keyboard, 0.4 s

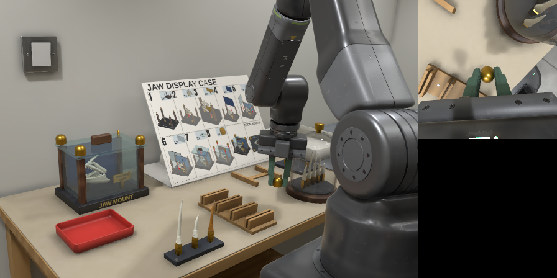R 185 370 951, -1 100 6, 98 2 -18, 24. Base. Camera 436, 1 27 96, 100 -4 0

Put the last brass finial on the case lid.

> a82 r32 w25 i14 q23 j1 x8
